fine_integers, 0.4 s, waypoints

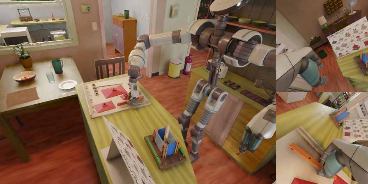R 678 -159 29, 32 -27 -91, 12 96 -25, 8, tips 21 31 155, 29 59 149, 7 59 147. L 579 633 348, 0 0 -100, -98 -20 0, 15, tips 21 -33 153, 23 -83 155, 8 -54 93. Base. Camera 1108 766 822, -40 -72 -56, -88 47 2
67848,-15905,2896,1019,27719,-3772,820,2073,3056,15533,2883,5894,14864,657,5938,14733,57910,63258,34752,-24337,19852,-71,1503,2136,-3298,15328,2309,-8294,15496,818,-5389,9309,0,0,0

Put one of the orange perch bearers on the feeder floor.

67928,-15901,3191,1027,27735,-3772,0,1978,4071,15405,2908,4979,14400,666,5425,14424,57959,63257,34739,-24340,19853,-66,1457,2130,-3344,15327,2281,-8193,15487,809,-5399,9331,-7,8,-2
